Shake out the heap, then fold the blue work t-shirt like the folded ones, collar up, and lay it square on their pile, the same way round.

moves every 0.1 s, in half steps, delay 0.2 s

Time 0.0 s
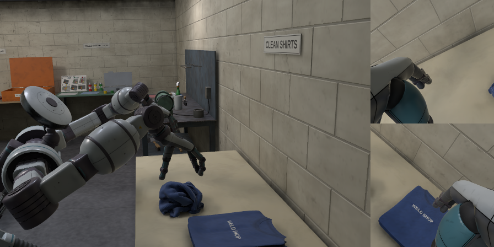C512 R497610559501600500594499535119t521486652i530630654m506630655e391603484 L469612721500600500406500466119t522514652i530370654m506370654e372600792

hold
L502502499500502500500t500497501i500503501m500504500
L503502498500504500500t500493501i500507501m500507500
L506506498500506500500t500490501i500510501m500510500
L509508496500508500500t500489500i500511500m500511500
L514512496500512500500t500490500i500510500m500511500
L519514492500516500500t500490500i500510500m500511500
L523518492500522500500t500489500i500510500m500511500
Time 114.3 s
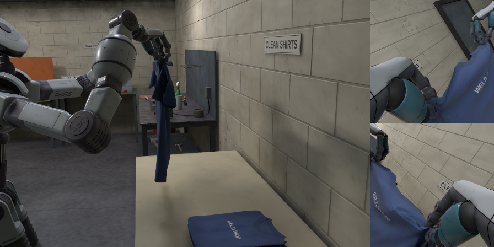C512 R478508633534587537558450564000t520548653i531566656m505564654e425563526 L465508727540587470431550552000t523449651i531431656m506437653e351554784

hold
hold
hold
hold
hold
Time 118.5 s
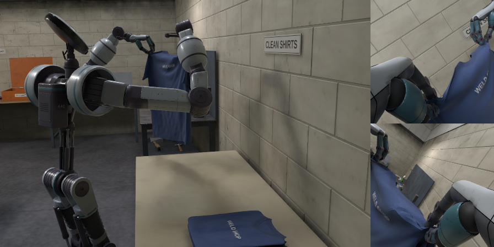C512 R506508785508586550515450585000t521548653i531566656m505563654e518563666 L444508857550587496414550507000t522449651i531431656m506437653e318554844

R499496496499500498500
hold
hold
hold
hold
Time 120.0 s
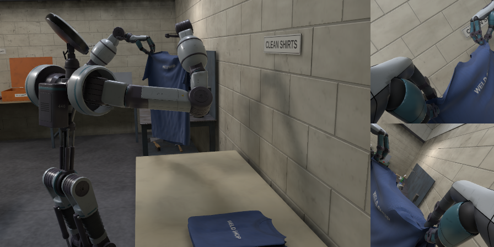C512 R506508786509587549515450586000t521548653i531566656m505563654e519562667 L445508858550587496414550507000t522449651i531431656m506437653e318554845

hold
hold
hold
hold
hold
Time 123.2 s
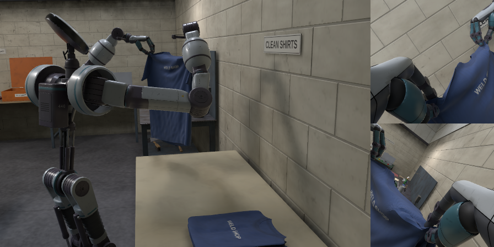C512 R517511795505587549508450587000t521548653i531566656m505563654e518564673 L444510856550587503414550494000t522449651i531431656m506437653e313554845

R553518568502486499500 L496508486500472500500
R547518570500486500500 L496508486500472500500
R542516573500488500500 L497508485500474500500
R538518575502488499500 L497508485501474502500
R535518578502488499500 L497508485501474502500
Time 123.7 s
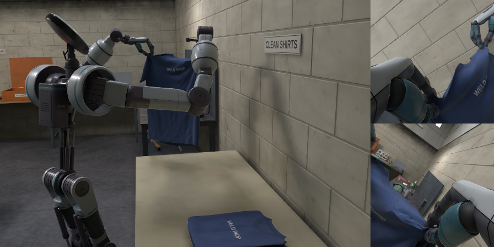C512 R528515810498587549498451587000t521548653i531566656m506564654e515564688 L443511853548586514417550475000t522449651i531431656m506437653e309553845

R529518579501488497500 L497506485502474499500
R524516580501488497500 L497510485500474500500
R520518580502488499500 L496508486500474500500
R516518581502488499500 L496506486501474502500
R508518581502488499500 L498508487501474502500
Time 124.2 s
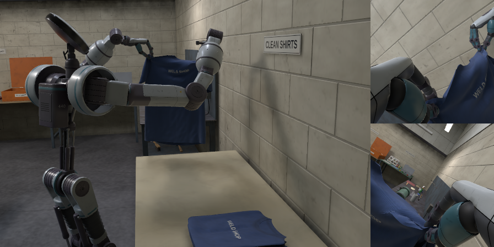C512 R535519830493587549487450586000t521548653i531566656m506564654e510559706 L443514850544586524425550457000t522449651i531431656m506437653e310551845

R506516580501488497500 L500508486501474502500
R501516574499488498500 L498508487501474502500
R497512567501490497500 L497506488501478502500
R495510554502492499500 L498504489500482500500e514484500
R496508541502496499500 L497504492500486500500
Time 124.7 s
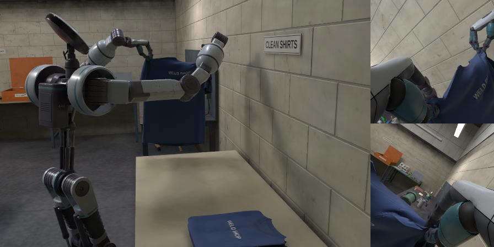C512 R536524850486587548477450584000t521548653i531567656m506564654e501549725 L442516847537586534436550442000t522449651i531431656m506437653e316548845

R497504528501498497500 L497500492501492502500
R499502517499498498500 L498500494499496503500
R500500507
L500500500500498500500
hold
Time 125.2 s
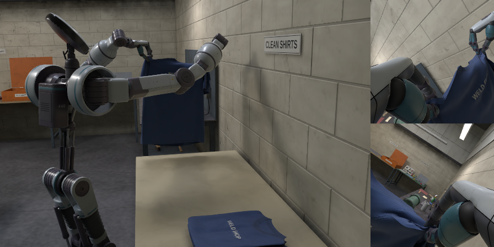C512 R535525859484587547473450583000t521548653i531567656m506564654e496543732 L442517846534587537442550436000t522449651i531431656m506437653e318546845

hold
hold
hold
hold
hold
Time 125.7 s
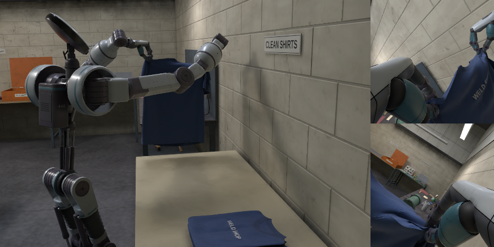C512 R535525859485587547473450583000t521548653i531567656m506564654e496543732 L442517846534586537442550436000t522449651i531431656m506437653e318546845

hold
hold
hold
hold
hold
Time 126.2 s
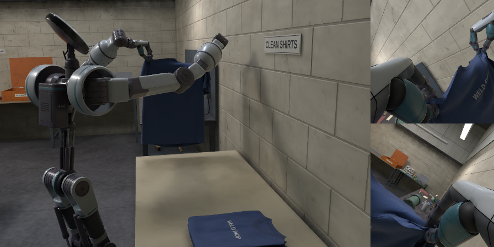C512 R535525859485587547473450583000t521548653i531567656m506564654e496543732 L442517846534586537442550436000t522449651i531431656m506437653e318546845

hold
hold
hold
hold
hold
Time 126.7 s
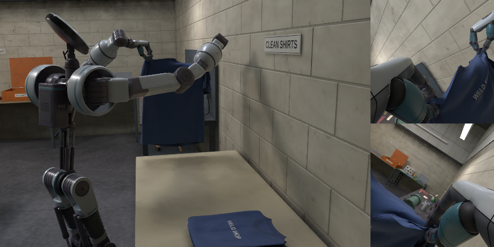C512 R535525859485587547473450583000t521548653i531567656m506564654e496543732 L442517846534586537442550436000t522449651i531431656m506437653e318546845

hold
hold
hold
hold
hold
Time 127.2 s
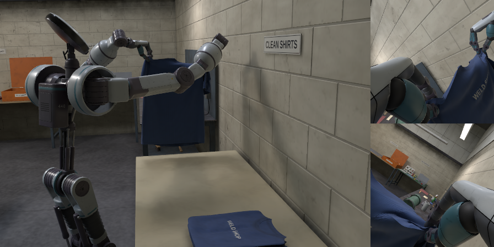C512 R535525859485587547473450583000t521548653i531567656m506564654e496543732 L442517846534586537442550436000t522449651i531431656m506437653e318546845

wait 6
R501504497 L499502496
R501508494 L500506493
R502512489 L501512490
R504516485 L501514487
R505520482 L502520482
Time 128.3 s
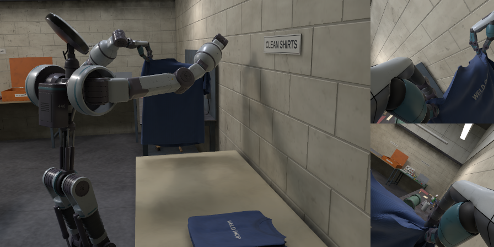C512 R535527858485587547473451583000t521548653i531567656m506564654e497545731 L442518845534586537442550436000t522449651i531431656m506437653e318547845

R504526478499500498500 L502526477
R504532473 L503532472
R505538468497500499500e522540464 L503536469
R506544462 L504542463
R508548458 L505548461
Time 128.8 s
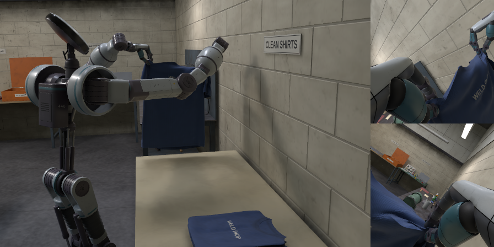C512 R536533853486587547473451583000t521548653i531567656m506564654e501554725 L442524840534586537442551436000t522449651i531431656m506437653e319551845

R508554454497500499500 L506554455
R507558450 L506556451e511520498
R506558448497500499500 L506558448
R507560445 L506556448
R508558444497500502500 L507558445499502503500
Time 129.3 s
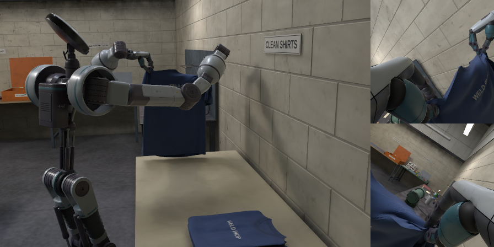C512 R538547841487588545473453584000t521548653i531566656m506564654e506568713 L444539828534586537442551436000t522449651i531431656m506437653e321557844

R508560444 L508558447
R509558446497500499500 L508556447498500504500e526522495
R507558445 L508558447e527522494
R508556444497498499500 L507556445497500502500e529524493
R507558442 L505558446497502502500e532530493
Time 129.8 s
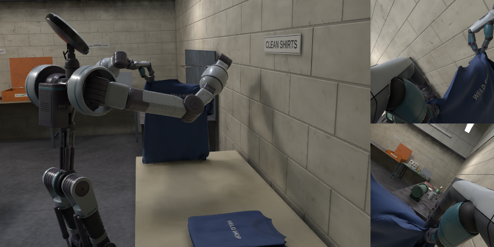C512 R539562828487589544473454585000t521548653i531566656m506564654e508581699 L446553815533587536441549436000t522449651i531431656m506437653e327564843

R507558445 L507556445498502504500e535530491
R508558444497500499500 L507556445498502504500e537530490
R508552444 L508552444498502504500e537526487
R507554442 L508556444496500505500e538530484
R507556442498500501500 L507556442e539532483
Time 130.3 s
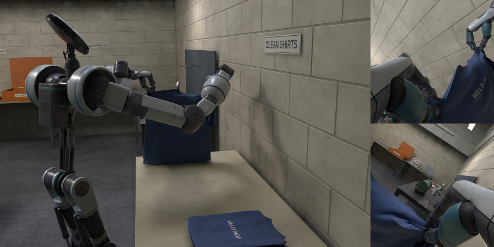C512 R542576814487590542472456585000t521548653i531566656m506564654e509591684 L448568801532588534440547436000t522449651i531431656m506437653e336571841

R508554444497500499500 L508554444497502502500e539530483
R508558444 L508558444496502505500e539534483
R507558445 L507558445496502505500e541534482
R510550443498500501500 L507552442498502504500e540532478
R507556442 L506556443496502505500e538534477
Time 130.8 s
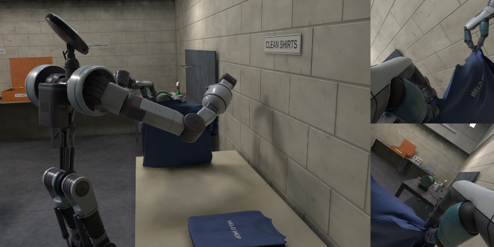C512 R543589802488590541472457586000t521548653i531566656m506564654e507598670 L450581788530590531438543435000t522449651i531431656m506437653e346580836

R507554442497500499500e493516440 L507554442e539534476
R507554442e493514440 L507556442497502502500e538536474
R507554442497500499500 L508556444497502502500e537536473
R508556444 L507556445496500505500e536536471
R508552444497500499500 L507556445496500505500e537536468
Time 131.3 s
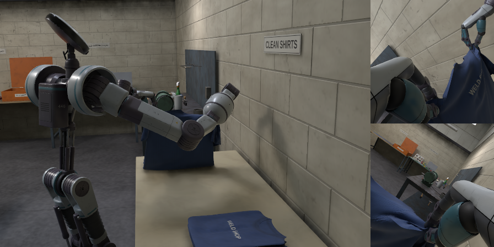C512 R545604786488591540472458587000t521548653i531566656m506564654e505603655 L452596772528592528436540435000t522449651i531431656m506437653e355589830

R507552445 L507556442498502504500e534536468
R507556445 L507558442498502504500e534526472
R507556445 L508556444e541498482
R507556445497498499500 L508556447497502502500e545478489
R507556445 L507558445e546476486
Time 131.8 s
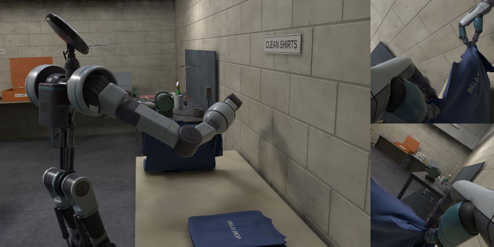C512 R547616774488591539472459587000t521548653i531566656m506564654e501607642 L454609759526593526435537434000t522449651i531431656m506437653e365595823

R508556447497498499500 L507560445498502504500e546488479
R509554448 L508558444498502504500e545496474
R508558447497498499500 L508560444496502505500e540508471
R506558448497496499500 L507562445e537518468
R506552448 L507560445497502502500e533526463
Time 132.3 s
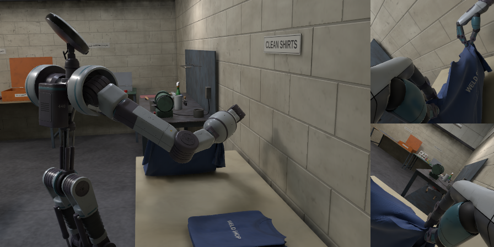C512 R549633760488592537471461587000t521548653i531566656m506564654e497610632 L456626744525594524433535434000t522449651i531431656m506437653e377592817

R506556448497496499500 L507562445497502502500e528534459
R508556447 L507560445497502502500e525538459
R509552448499496498500 L508558444497502502500e523538456
R506554448497496499500 L507558442498502504500e520540455
R506552448 L507558442498502504500e519538453
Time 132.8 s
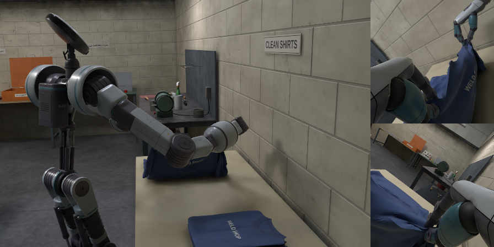C512 R551645748487592536468462587000t521548653i531566656m506564654e494612625 L457639732524595522432533434000t522449651i531431656m506437653e384600807

R506550448497498499500 L507556442497502502500e513548451
R508552447497496499500 L507556442497502502500e494574444
R508548447 L507556442497502502500e477594436
R508542447497498499500 L507552442497502502500e467598428
R507542445496498498500 L507552442497502502500e463594423
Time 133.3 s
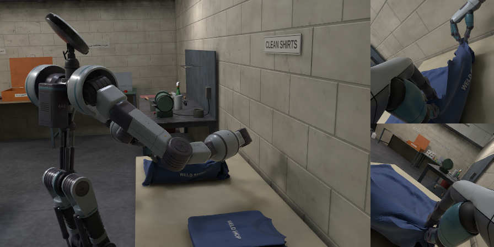C512 R553659735486593534465463586000t521548653i531566656m506564654e490613620 L459653717521596520430530435000t522449651i531431656m506437653e385616793

R507540445496498498500 L506550441e461590420
R507538445 L506546441498500501500e461584416
R508536444496500498500 L507544438497500502500e458580412
R509534441 L507542438497502502500e456574409
R508530440496500498500 L508542437498502501500e456568405
